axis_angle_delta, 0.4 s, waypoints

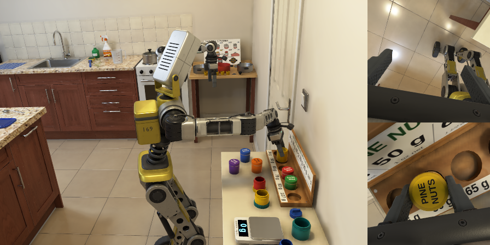R 603 -65 79, 30 -18 -94, -50 -87 0, 52. L 333 362 351, 0 0 -100, 0 -100 0, 110. Base. Camera -52 -1447 920, 10 91 -41, 99 -14 -6

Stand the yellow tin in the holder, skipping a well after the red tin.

right position: 0.0 0.0 -1.4; gripper: 4.3
left position: 0.0 0.0 0.0
base: 0.0 0.0 0.0
